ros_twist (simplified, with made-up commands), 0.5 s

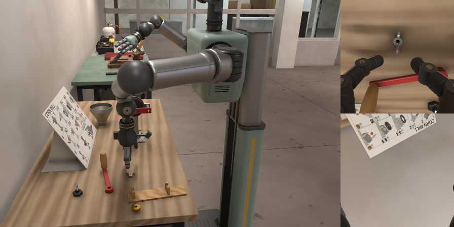R 461 -407 416, 68 52 -51, -24 82 52, 126, tips 0 -86 138, 23 83 141, 0 84 141, -23 84 141. L 420 124 77, 0 -1 -100, 12 99 -1, 36, tips 0 27 145, 23 -103 129, 0 -26 147, -23 -96 135. Base. Camera 406 1207 696, -13 -92 -36, -99 14 1

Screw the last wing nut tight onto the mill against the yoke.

right_twist: {linear: {x: 0.000, y: 0.000, z: 0.000}, angular: {x: 0.00, y: 0.00, z: 0.00}}
right_gripper: {position: 0.126}
right_thumb: {thumb_x: 0.000, thumb_y: 0.000, thumb_z: 0.000}
right_index: {index_x: 0.000, index_y: 0.000, index_z: 0.000}
right_middle: {middle_x: 0.000, middle_y: 0.000, middle_z: 0.000}
right_ring: {ring_x: 0.000, ring_y: 0.000, ring_z: 0.000}
left_twist: {linear: {x: 0.000, y: 0.000, z: -0.022}, angular: {x: 0.02, y: 0.00, z: 0.00}}
left_gripper: {position: 0.036}
left_thumb: {thumb_x: 0.000, thumb_y: 0.000, thumb_z: 0.000}
left_index: {index_x: 0.000, index_y: 0.000, index_z: 0.000}
left_middle: {middle_x: 0.000, middle_y: 0.000, middle_z: 0.000}
left_ring: {ring_x: 0.000, ring_y: 0.000, ring_z: 0.000}
cmd_vel: {linear: {x: 0.000, y: 0.000}, angular: {z: 0.000}}
